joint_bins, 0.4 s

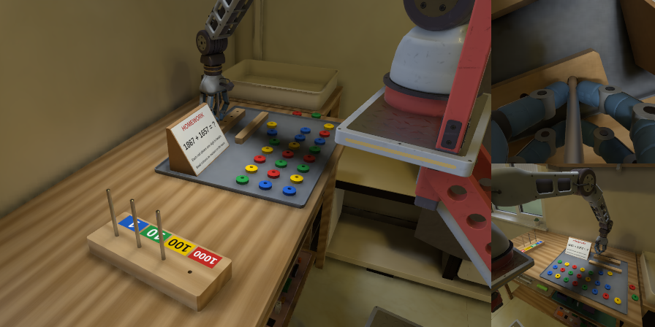R joints 16 78 60 0 43 -97, 841 -194 63, -1 1 -100, 16 99 0, 3, tips 18 -9 147, 18 10 147, -18 6 146, -18 -5 146. Torso joints 578. Base. Camera 58 801 587, 48 -73 -49, -83 -55 1

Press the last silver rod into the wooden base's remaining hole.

128 107 144 128 133 128 0 128 128 128 128 128 128 128 128 128 128 128 128 128 128 128 128
